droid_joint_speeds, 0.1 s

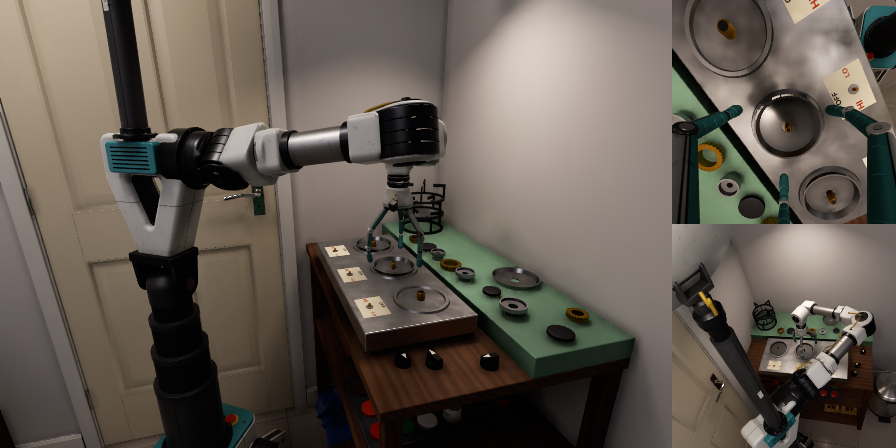R joints 46 104 -55 109 -84 76 125, 345 -509 903, 0 0 -100, 46 89 0, 142, tips 0 -77 200, 67 39 200, -67 39 199. Torso joints 331. Base. Camera -637 -699 1335, 89 34 -32, 34 -94 -3

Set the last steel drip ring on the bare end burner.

[-0.03, 0.02, -0.02, -0.60, 0.14, 0.03, -0.63, 0.20, 0.000, 0.000, 0.000, 0.000, 0.000, 0.000, 0.000, 0.000, 0.000, 0.000, 0.000, 0.000, 0.00]
